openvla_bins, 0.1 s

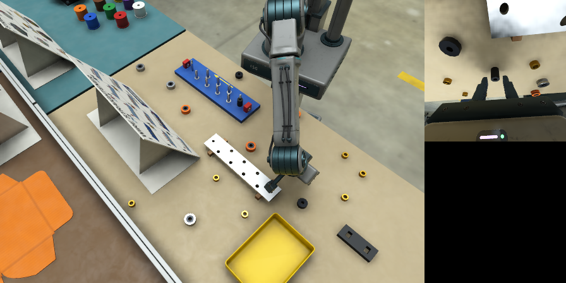R 271 82 942, 42 18 89, -67 -60 44, 34. Base. Camera 883, -4 -55 -83

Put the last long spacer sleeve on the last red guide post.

128 129 128 128 128 128 78 128 128 128
